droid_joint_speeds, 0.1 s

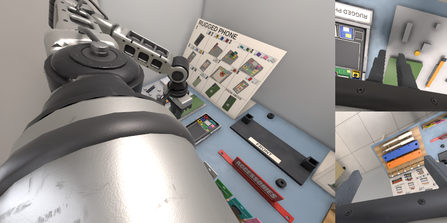R joints 0 130 43 99 -38 115 -143, 273 -297 521, 0 0 -100, 0 100 0, 110. L joints 72 99 -103 127 73 -64 43, 252 402 56, 0 0 -100, -21 98 0, 20. Torso joints 418. Base. Head 66 49. Camera 71 71 507, 26 60 -76, 92 -40 0

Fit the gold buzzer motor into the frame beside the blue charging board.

[0.00, 0.00, 0.00, -0.01, 0.00, 0.01, -0.01, 0.00, 0.22, 0.13, -0.32, -0.46, 0.17, 0.20, -0.61, 0.82, -0.004, 0.000, 0.000, 0.00, 0.00, 0.00]
